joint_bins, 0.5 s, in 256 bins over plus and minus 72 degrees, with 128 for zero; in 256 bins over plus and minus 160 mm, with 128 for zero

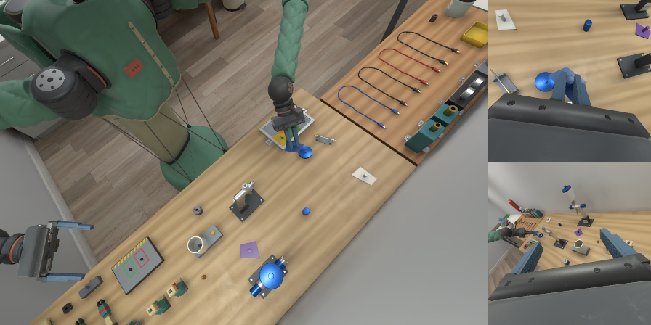R joints 80 137 -87 138 -29 24 -47, 389 -595 350, 87 36 -33, 28 -92 -27, 110. L joints 82 43 -99 119 -133 44 46, 734 3 114, 48 -51 -72, -73 -68 0, 14. Torso joints 631. Base. Camera 829 -409 911, -27 31 -91, 90 43 -12

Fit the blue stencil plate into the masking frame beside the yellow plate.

128 128 128 128 128 128 128 255 140 144 109 139 164 103 71 0 127 128 128 128
